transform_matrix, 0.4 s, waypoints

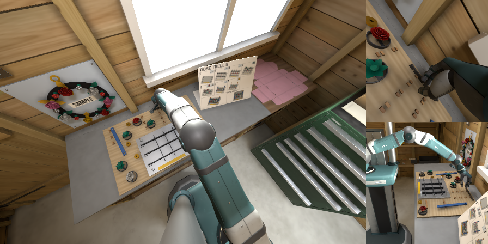R 44 723 883, 14 -7 -99, -20 98 -10, 16, tips 15 31 124, 24 63 125, 7 62 125. Base. Head 63 63. Camera -31 230 1585, 21 41 -89, 89 -45 0
matrix: -0.971 -0.195 0.139 0.044 -0.207 0.976 -0.072 0.723 -0.121 -0.099 -0.988 0.883; gripper: 0.016; thumb: 0.015 0.031 0.124; index: 0.024 0.063 0.125; middle: 0.007 0.062 0.125
base: 0.000 0.000 0.000
head: 1.099 1.098

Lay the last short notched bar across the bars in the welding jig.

matrix: -1.000 -0.023 0.016 0.041 -0.023 1.000 0.003 0.765 -0.016 0.003 -1.000 0.874; gripper: 0.015; thumb: 0.016 0.032 0.124
